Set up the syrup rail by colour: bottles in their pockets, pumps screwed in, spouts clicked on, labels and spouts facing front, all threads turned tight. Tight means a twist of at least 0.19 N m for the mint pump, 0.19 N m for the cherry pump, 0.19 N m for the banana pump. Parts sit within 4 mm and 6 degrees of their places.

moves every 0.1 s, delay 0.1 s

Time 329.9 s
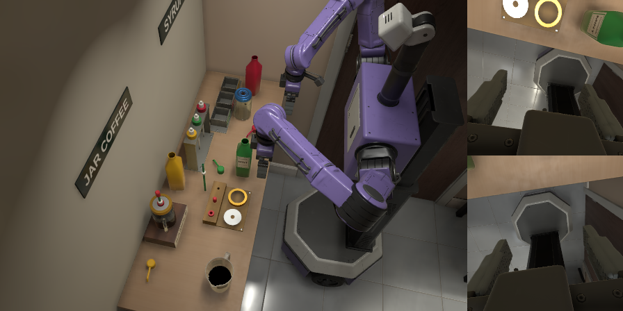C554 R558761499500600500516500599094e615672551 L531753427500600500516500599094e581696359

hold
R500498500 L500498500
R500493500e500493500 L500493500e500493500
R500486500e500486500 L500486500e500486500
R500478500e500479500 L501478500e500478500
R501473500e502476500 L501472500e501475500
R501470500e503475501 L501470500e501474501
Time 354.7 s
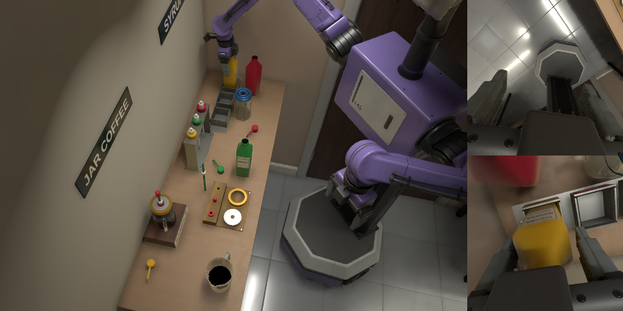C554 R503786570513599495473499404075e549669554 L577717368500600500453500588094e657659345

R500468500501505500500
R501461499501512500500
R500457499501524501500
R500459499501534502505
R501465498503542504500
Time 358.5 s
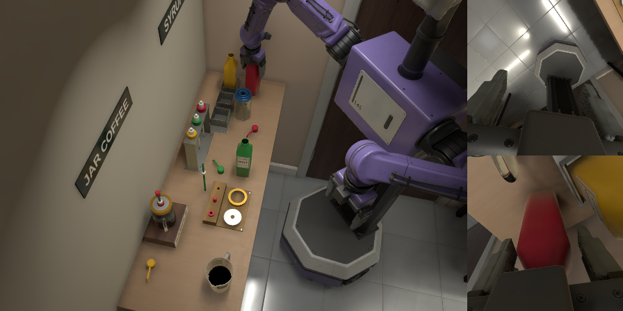C554 R528786568508599511418500557080e541658526 L577717368500600500453500588094e658659345

hold
hold
R500500500500500500474
hold
hold
hold
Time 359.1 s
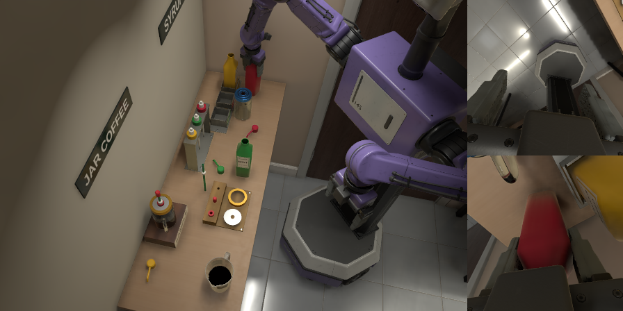C554 R528787568508599512418500557059e541658526 L577717368500600500453500588094e657659345

hold
R500500500500500500493
R500500500500500500504
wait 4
R500492500500502500500
R500482500500505500500e504491486
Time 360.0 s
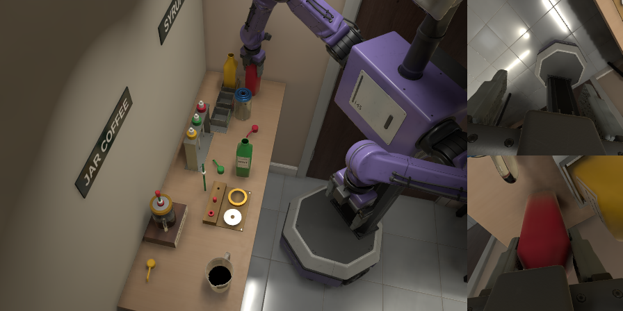C554 R528787568508599512418500557059e541658526 L577717368500600500453500588094e657659345

R500467500500512500500
R501454499500518500500
R501445498500525500500
R501439497501530500500
R499438496501535500500
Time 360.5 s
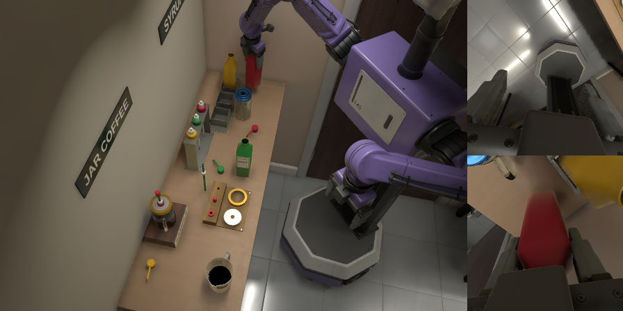C554 R528772568510599509432500573059e546651517 L577717368500600500453500588094e657659345

R497439494500538500500e515489464
R494445491500540500500
R490452486500540500500
R483460480501539500500
R475466476501539500500
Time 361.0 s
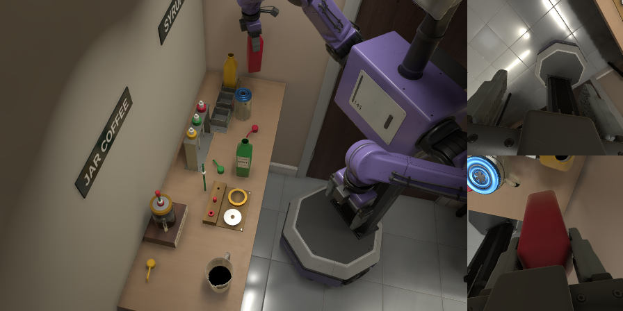C554 R526747564513599502483500599059e553646502 L577717368500600500453500588094e657659345

R466470475501539500500
R459472476500540500500e494508490
R457478478500540500500
R460486482500540500500
R468498485500539500500
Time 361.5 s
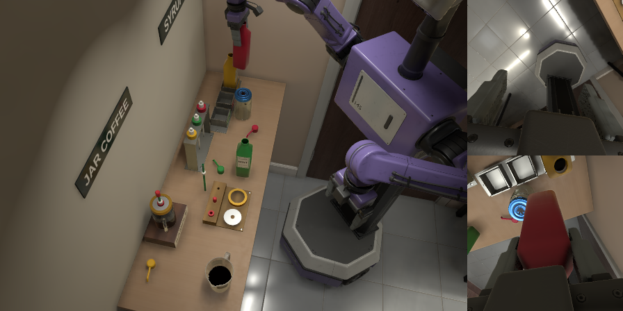C554 R511733554513599494544500590059e552648495 L577717368500600500453500588094e658659345

R476508489500539500500
R484522491500539500500e485514499
R489534494500540500500e483518498
R493547496500539500500e480521499
R495554497500539500500e480523502
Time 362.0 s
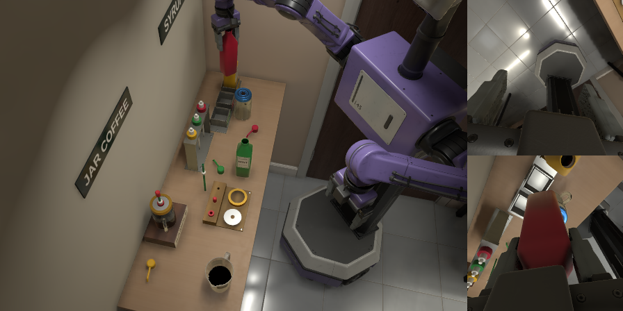C554 R500739548507599488588500548059e547653495 L577717368500600500453500588094e658659345

R497556499500537500500e480523503
R499554500500534500500e481523505
R500546500500528500500e484521505
R501539500500522500500
R501528500500515500500
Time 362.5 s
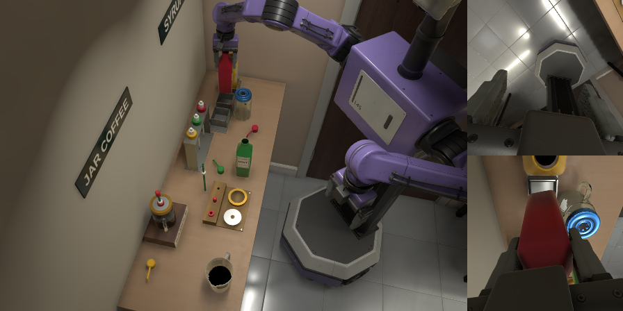C554 R499764548499599486600500494059e538664496 L577717368500600500453500588094e658659345

R501519500500509500500
R501510499500504500500
hold
hold
hold
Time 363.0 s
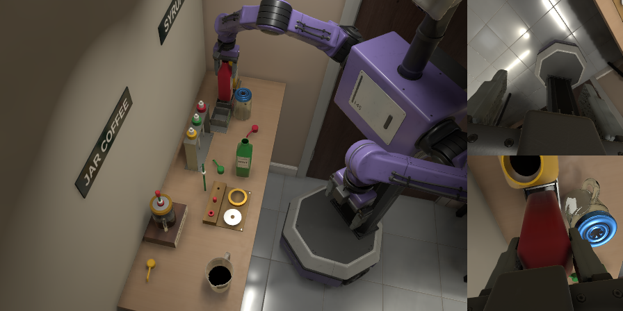C554 R499773548497599487598500479059e535668498 L577717368500600500453500588094e658660345

hold
hold
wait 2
R501497500
hold
hold
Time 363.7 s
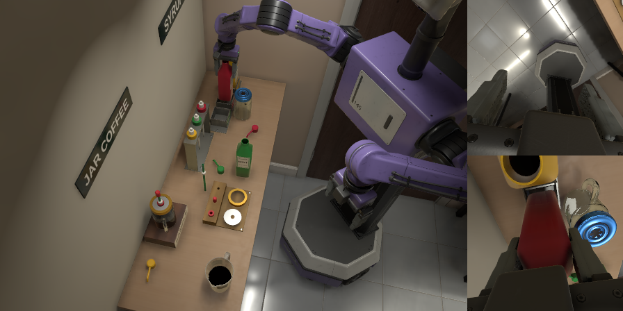C554 R499773548498599487598500479059e535668498 L577717368500600500453500588094e657660345

hold
R500503500
R500509500
R501515500
R501518500e493512503
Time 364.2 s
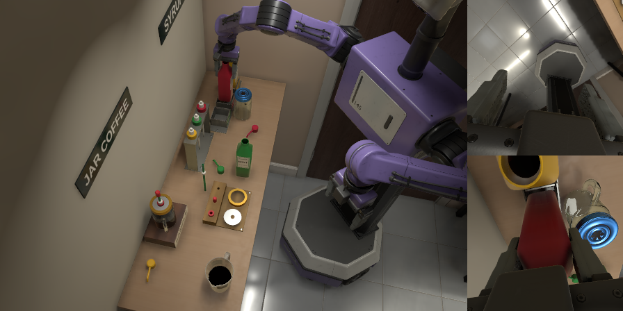C554 R499775548497599487598500479059e534668498 L577717368500600500453500588094e657660345

R500520500e492514503
R500520499
R501517499
R501513500
R501507500
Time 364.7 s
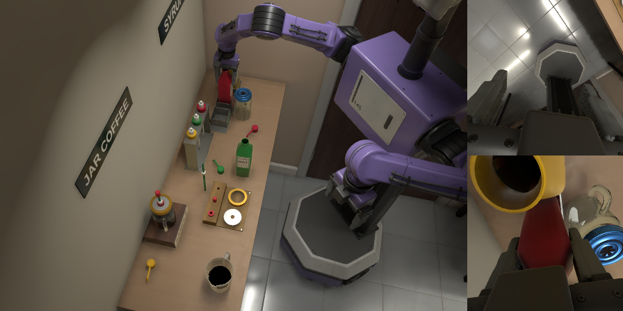C554 R499784548498599487598500479059e531674500 L577717368500600500453500588094e658659345

hold
hold
hold
hold
R500500500500500500516
hold
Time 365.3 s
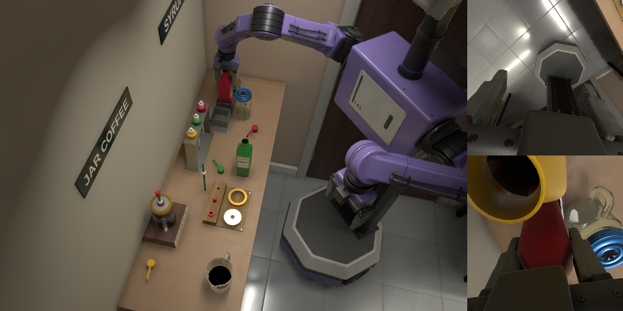C554 R499786548497599486598500479059e531675501 L577717368500600500453500588094e657659345

hold
hold
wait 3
R500489499
R500477498
R499461494e513479487
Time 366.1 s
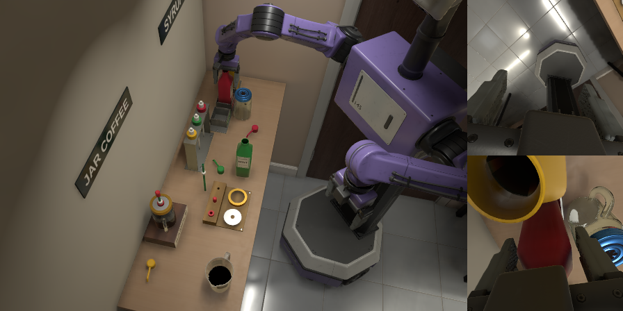C554 R499785548497599486598500479075e531675500 L577717368500600500453500588094e657659345

R498452488e518475481
R495447479500499499500e522472476
R494448469e526473473
R496457456501498499500e529477465
R500468450
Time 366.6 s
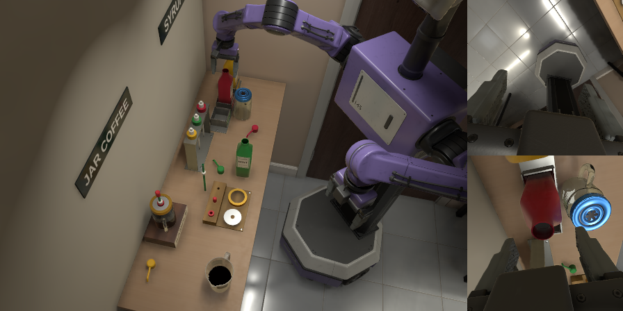C554 R497764541498599487598500480075e539663492 L577717368500600500453500588094e657659345

R502482462501499500500e525480482
R502492481e517477510
Re510475530
Re508476537
Re508478539
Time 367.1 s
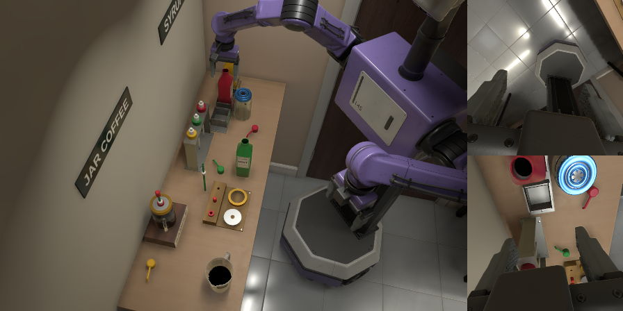C554 R498756527498599488598500481075e550653488 L577718368500600500453500588094e657659345

R500499494501500500505e510482532
R503495472502499500500e516487504
R507493450504499499500e522492475
R511494435505499499500e526495460
R513496431506499499500e528498458
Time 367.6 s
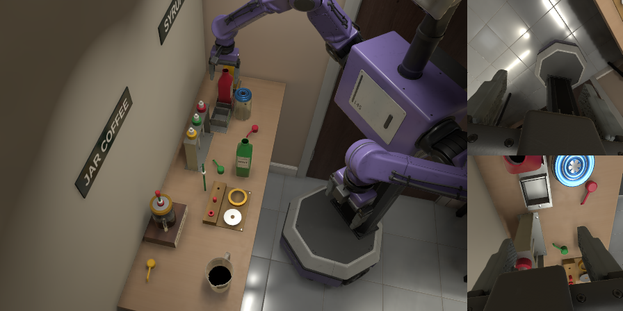C554 R498755519498599490598500482080e556645495 L577717369500600500453500588094e657659345

R515499432505498499500e528499463
R517502434505498499500e525497475
R519505435504499499500e520494490
R521507436e515493499
R524510437501499500500e509495502
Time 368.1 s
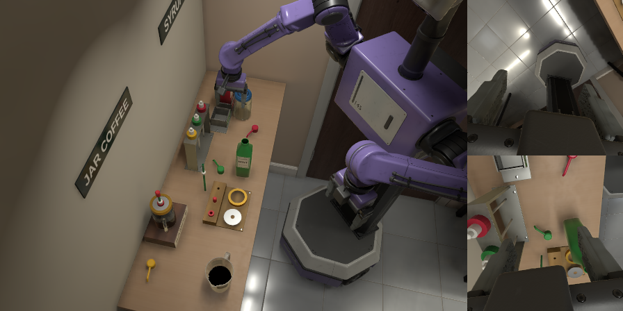C554 R505754489500600499599500484080e568644480 L577717368500600500453500588094e657659345

R525512440e504497501
R523514448499498500500e499500501
R519516458e494503500
R513517473e490505501
R507515484e490506499
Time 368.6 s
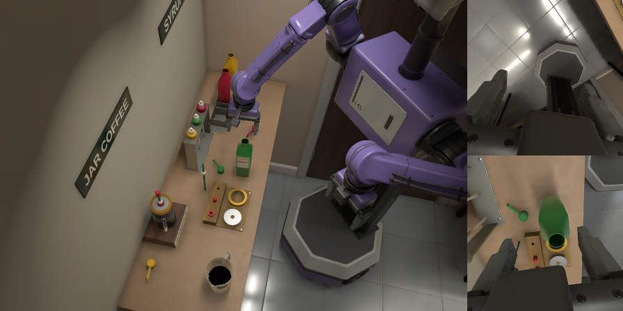C554 R516760463499600501599501486080e570643480 L577717368500600500453500588094e657659345

R503509494e493504499
R501504498e496502500
hold
R500500500
hold
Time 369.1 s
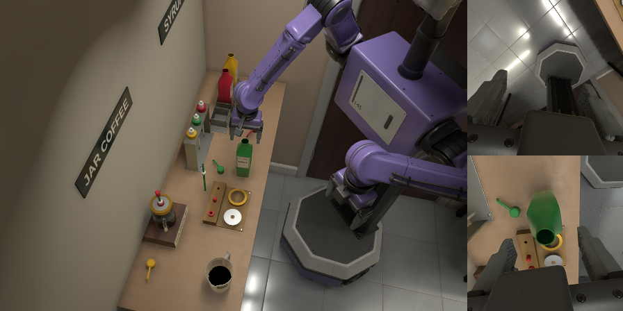C554 R517764459500600500599500486080e568645479 L577717368500600500453500588094e657659345

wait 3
R499500501
hold
hold
R500500500
hold
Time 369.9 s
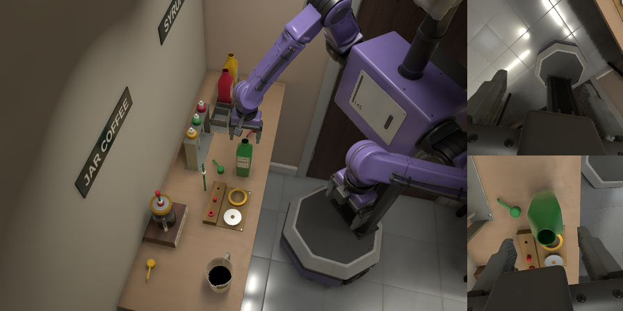C554 R517764459500600500599500486080e567645480 L577717368500600500453500588094e657659345

hold
R501505500
R501513500
R500524500
R500532500
R500537500
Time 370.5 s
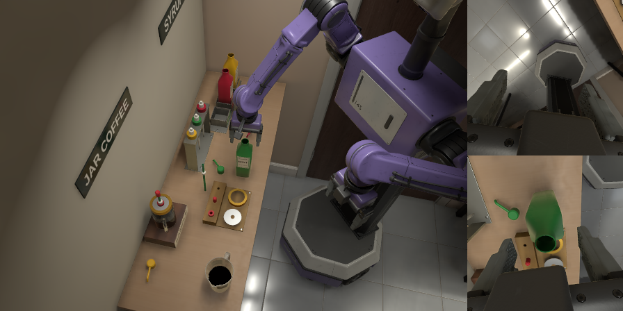C554 R517770459500600500599500486080e565647478 L577717368500600500453500588094e657659345

R500538500
R500535500
R500529500500500500500
R501520500
R500510500
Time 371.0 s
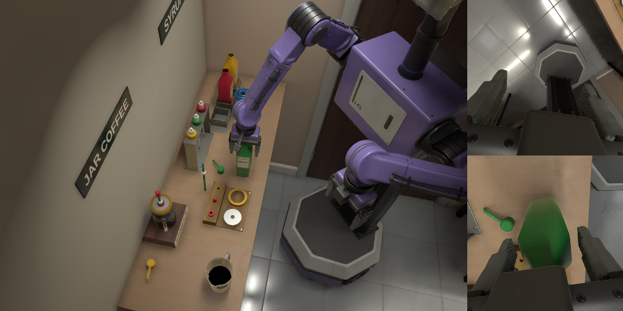C554 R517785459500600500599500486080e556656474 L577717368500600500453500588094e658659345

hold
hold
R500500500500500500474
hold
R500501500
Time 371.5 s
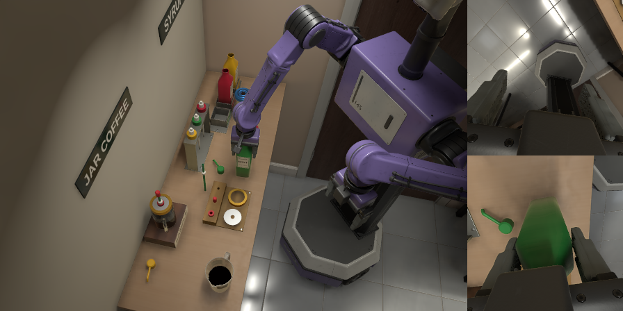C554 R517787459500600500599500486060e554658473 L577717368500600500453500588094e657659345

hold
hold
R500501500500500500492
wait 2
R499490502
R497478505500499500500
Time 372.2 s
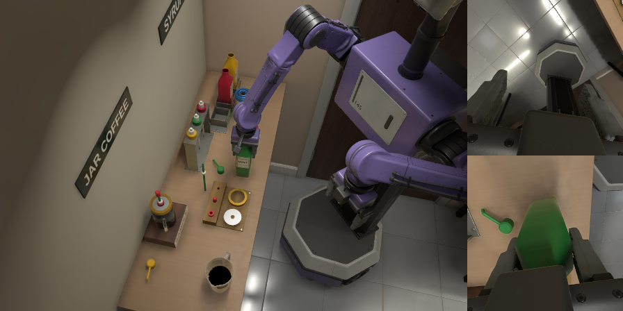C554 R517787459500600500599500486060e554658473 L577717368500600500453500588094e657659345

R492462513500496500500
R489450522500492500500
R485443531500487500500
R481440536500482500500
R479442540500478500500
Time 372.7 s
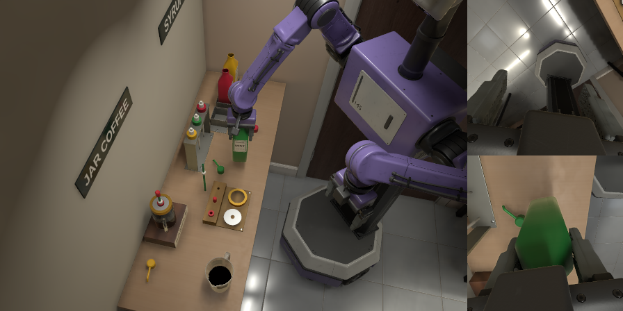C554 R513768468500600500600500497060e560648482 L577717368500600500453500588094e657659345

R477444542500476500500e512477549
R477446544500474500500
R477448547500474500500
R477452551500473501500
R476457554500474501500
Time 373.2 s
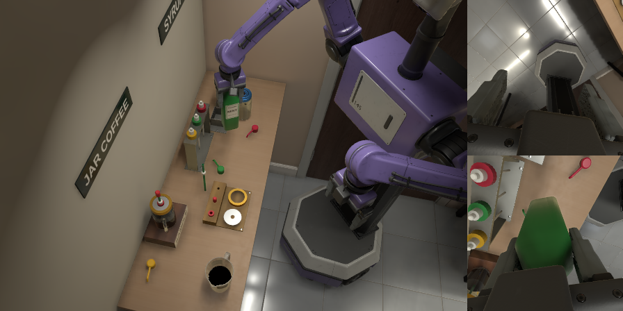C554 R503744487501600500594499535060e566638503 L577717368500600500453500588094e657659345

R477466557500474501500
R479477558500474500500
R485495554500473500500e494509544
R491513547500473500500e490513541
R497535539500473500500e485517536
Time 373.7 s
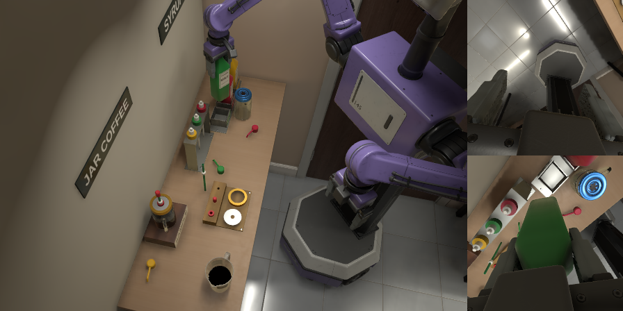C554 R494734512500600500572500570060e567638523 L577717368500600500453500588094e658659345

R500550532500474500500e480521531
R502562522500474500500e474525525
R502565512500474500500e470529520
R502560505500477500500e471528513
R501551501500481500500e474526509
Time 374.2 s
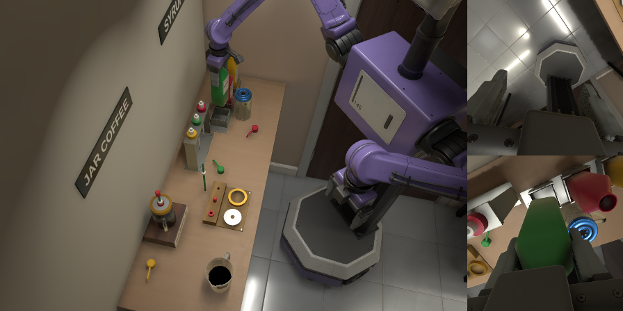C554 R493759523500600500538500593060e557647537 L577717368500600500453500588094e658659344

R501538499500486500500e480521505
R501527499500490500500e485516503
R501514500e492509501
Re497503500
hold
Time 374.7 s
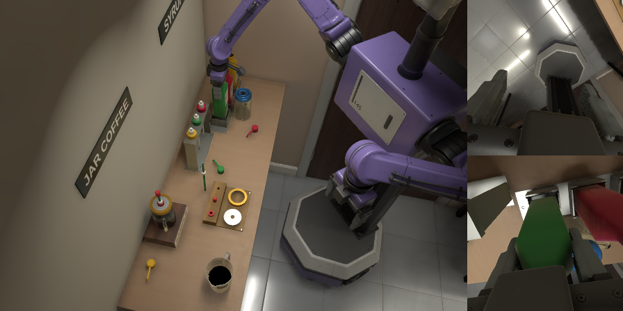C554 R493773524500600500521500598060e548656539 L577717368500600500453500588094e658659345

hold
hold
hold
R501498499
hold
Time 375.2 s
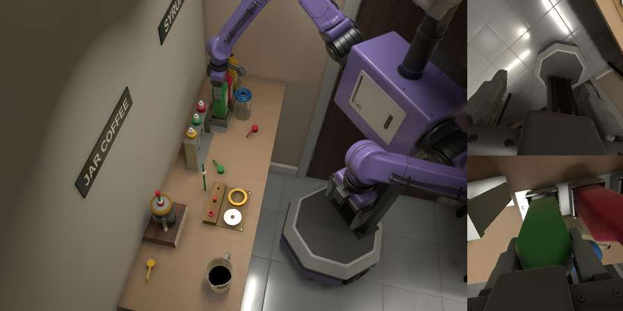C554 R494773524500600500521500598060e548656539 L577717368500600500453500588094e657659345

hold
hold
R501503500
R500508500
R500515500500499500500
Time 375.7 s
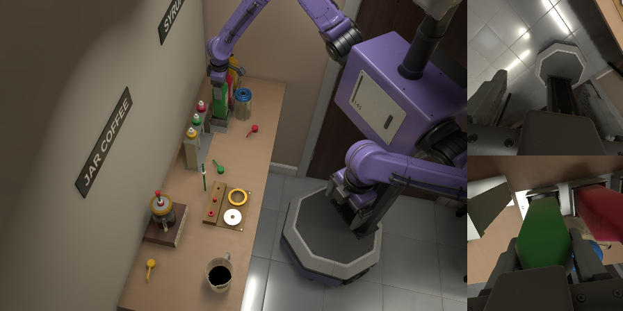C554 R494774523500600500521500598060e548656539 L577717368500600500453500588094e657659345

R500518500
R501520500
R501519499
R501516499
R501513500e493509500
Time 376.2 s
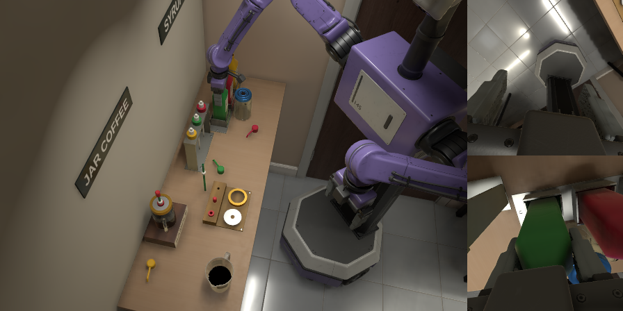C554 R494783523500600500520500598060e543661538 L577717368500600500453500588094e657659345

R501507500e496506501
Re499503501
hold
hold
hold
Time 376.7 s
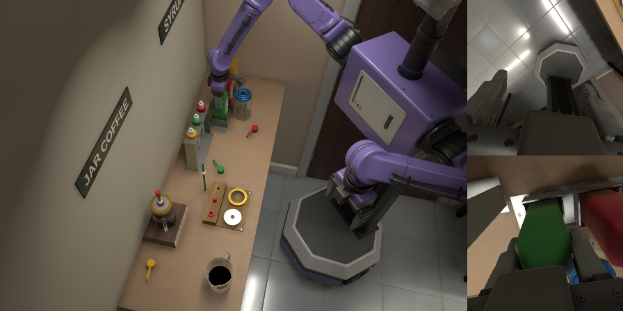C554 R494786523500600500520500598060e542664538 L577717368500600500453500588094e658660345

R500500500500500500515
hold
hold
hold
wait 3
R501488500
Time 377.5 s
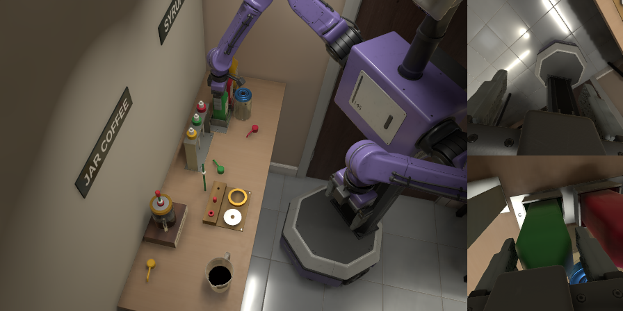C554 R494786523500600500520500598075e542664538 L577717368500600500453500588094e657660345

R500475500
R499457499e522476505
R499445497e527472505
R496438492e529471502
R492438487501501500471e524475496
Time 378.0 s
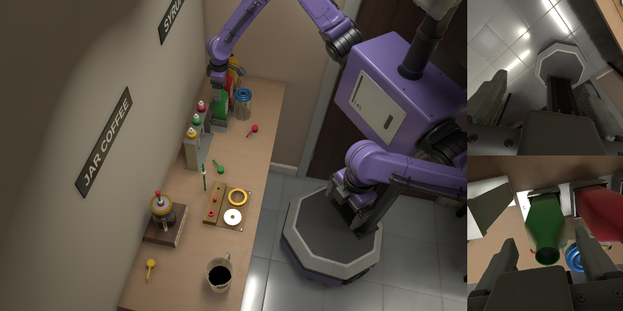C554 R493770523500600500520500598075e548656539 L577717368500600500453500588094e657659345

R483447474
R474458462
R468477453
R466493452
R472513461
